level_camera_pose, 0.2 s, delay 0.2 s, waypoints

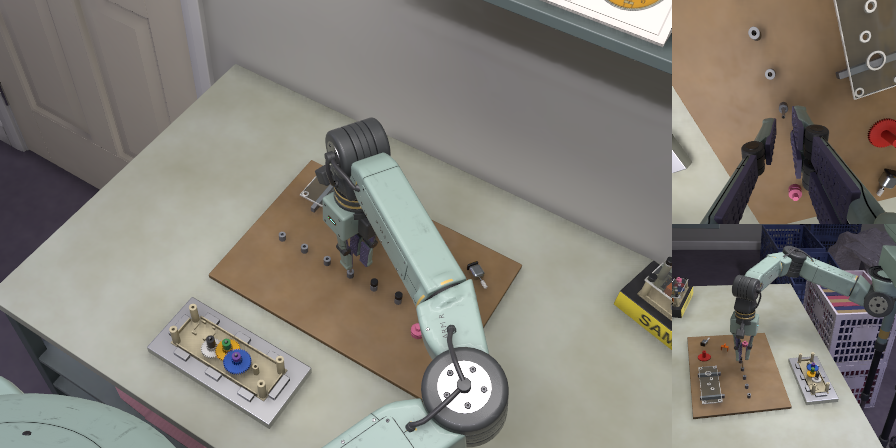R 34 1071 755, 0 100 0, 80 0 60, 15. Base. Camera 1148, 0 80 61, 100 -1 0
R509768439500600500580500560015 B500500500

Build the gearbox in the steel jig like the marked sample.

R509772439500600500581500559015
